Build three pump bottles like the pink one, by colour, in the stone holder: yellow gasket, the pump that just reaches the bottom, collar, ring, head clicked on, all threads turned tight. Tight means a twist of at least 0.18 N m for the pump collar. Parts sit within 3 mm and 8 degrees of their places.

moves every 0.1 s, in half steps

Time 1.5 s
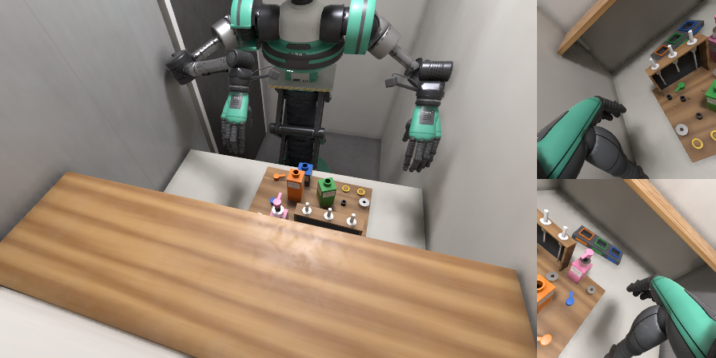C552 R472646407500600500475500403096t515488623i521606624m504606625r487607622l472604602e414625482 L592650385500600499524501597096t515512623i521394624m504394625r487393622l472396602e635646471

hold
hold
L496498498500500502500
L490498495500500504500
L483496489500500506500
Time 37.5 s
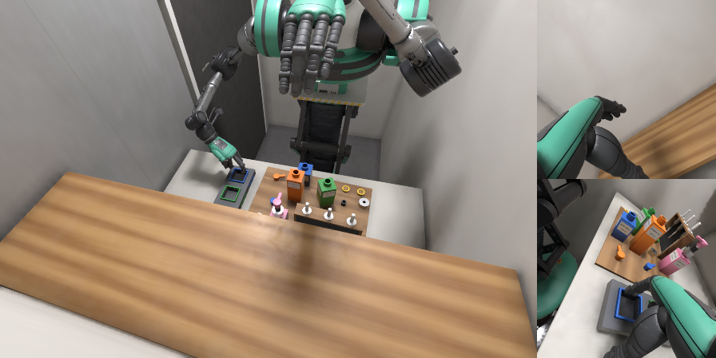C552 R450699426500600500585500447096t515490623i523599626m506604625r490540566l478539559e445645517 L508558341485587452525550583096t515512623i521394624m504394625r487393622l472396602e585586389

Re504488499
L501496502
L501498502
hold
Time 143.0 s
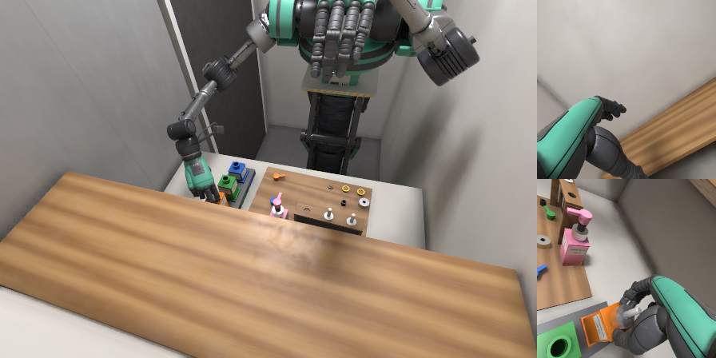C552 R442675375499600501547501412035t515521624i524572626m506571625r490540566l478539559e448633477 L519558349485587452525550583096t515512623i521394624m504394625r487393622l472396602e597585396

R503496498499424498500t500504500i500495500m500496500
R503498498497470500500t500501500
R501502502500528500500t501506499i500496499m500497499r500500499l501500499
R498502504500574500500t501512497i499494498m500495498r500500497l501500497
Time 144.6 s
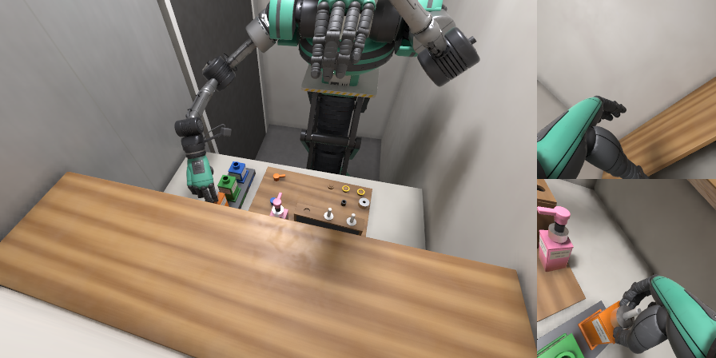C552 R443674374499600500518500402031t515523624i524569625m506569625r490540565l479539559e446633481 L519558349485587452525550583096t515512623i521394624m504394625r487393622l472396602e597585396

Rt501509499i499496500m500496499r500500498l500501499
R500500500t501515497i499493499m500493498r500500497l501500497
Rt501517496i499492498m500492498l501500497
R500500500500502500500t503530489i498485495m499486494r500500497l501500498
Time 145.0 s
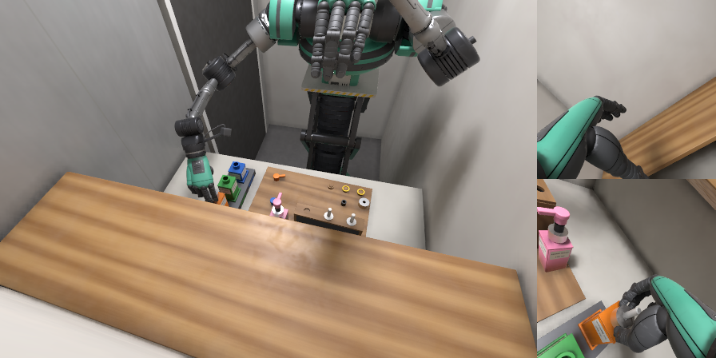C552 R443674374500600500517500401029t515525624i524568625m506568625r490540563l479539557e446633481 L519558349485587452525550583096t515512623i521394624m504394625r487393622l472396602e597585396

R500500500500504500500t505539483i497480493m499481492r500500497l500500498
R500500500500506500500l500500498
R500498500500508500500i497479493m500480492r500500497l500501498
R500500500500520500500t506536485i498480493m500481492l501501498
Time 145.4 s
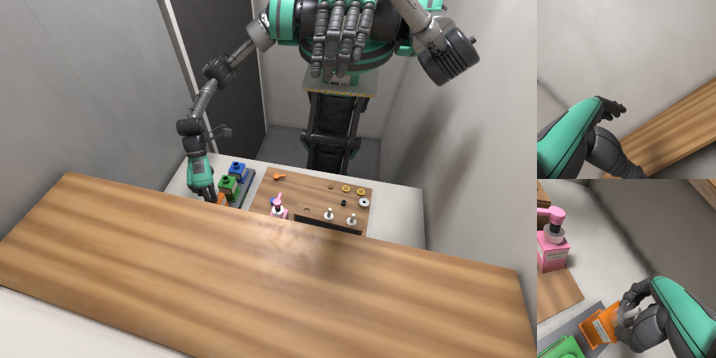C552 R443674374500600500512500401027t513526624i523568625m507568625r490540560l479540554e446633481 L519558349485587452525550583096t515512623i521394624m504394625r487393622l472396602e597585396

R500500500500536500500t506533488i498483495m499483494r500501497l500501498
R500502500500546500500t506527491i498486496m499486495l500501498
R500502500500548500500t508522494i498490497m499488496r500501498
R500502500501534502500t511516496i498493498m499491497l500501499
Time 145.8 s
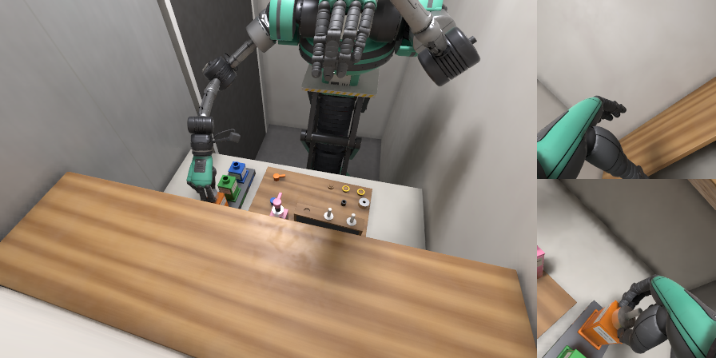C552 R443674374500600499482499402027t509525624i524566625m507569625r490541557l478541552e447634483 L519558349485587452525550583096t515512623i521394624m504394625r487393622l472396602e597585396

Rt512512498i499496499m499492498r500501499l500501499
R497502500500504500500t510511498i499497500m499493498
Rt508515496i499496499m499490496r499502499
Rt506524493i499492498m499486495
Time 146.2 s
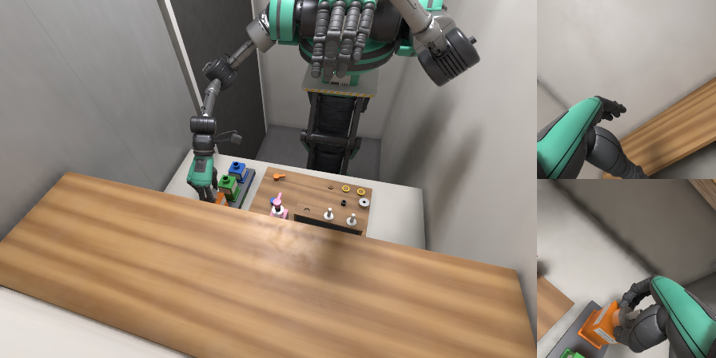C552 R443674374499600499479499402028t515524624i524566625m507569625r490542556l478542551e447635483 L519558349485587452525550583096t515512623i521394624m504394625r487393622l472396602e597585396

Rt506527491i498490497m499485494
R502502499t506523493i499492498m499487496
R502504499t505521494i499493498m499488496
R503506498t505519495i499494498m499489497
R504508499t505515496i499495499m499490497
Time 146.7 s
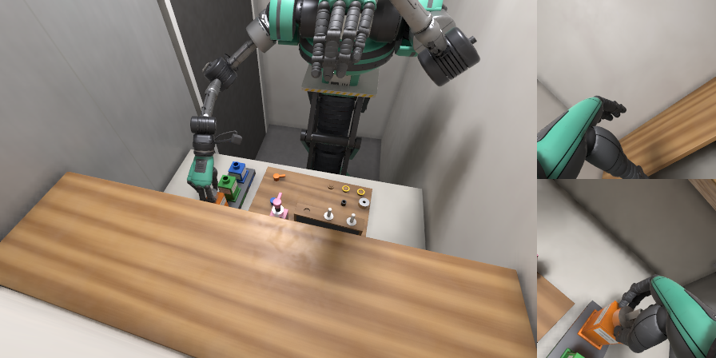C552 R443675374499600499479499402027t515525624i524566625m506569625r490543556l478542551e447635482 L519558349485587452525550583096t515512623i521394624m504394625r487393622l472396602e597585396

Rt502507499i499498500m500496499
Rt501500500i500501500m501500500
Rt500499500m500501500
Rt500499500i500502500m500502500
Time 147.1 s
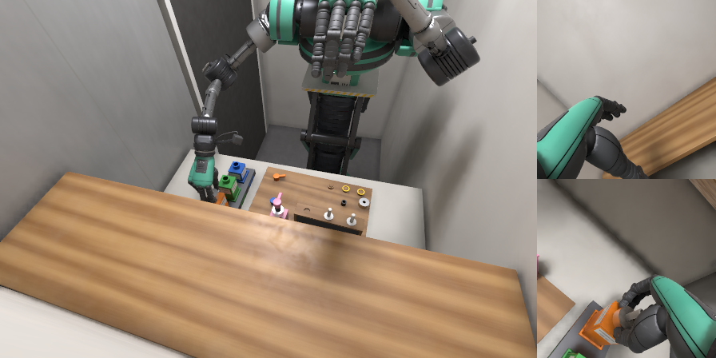C552 R443675374499600500479499402031t515523624i524567625m507570625r490543556l478542551e447635482 L519558349485587452525550583096t515512623i521394624m504394625r487393622l472396602e597585396

Rt500499500i500502500m500503500
R502500499t500496500i500505500m500505500
Rt500493500i500508500m500506500r500499502l500500503
Rt500495500r500498506l501498505
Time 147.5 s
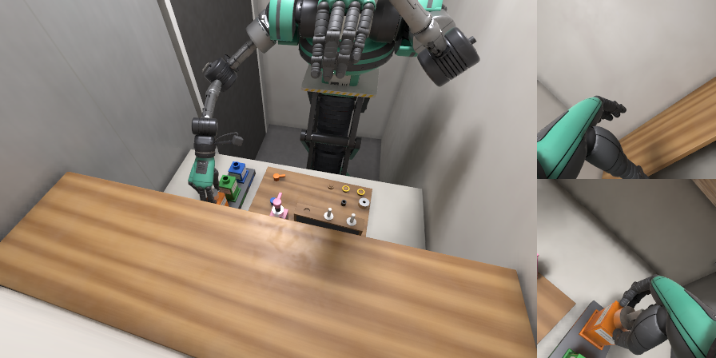C552 R443676374500600500479500402039t515519624i524572625m506575625r490543556l478542551e447636482 L519558349485587452525550583096t515512623i521394624m504394625r487393622l472396602e597585396

Ri500505501r500499504l501497505
Rr501497504l501498505
Ri500501500r501498504l500500503
Rl500500502
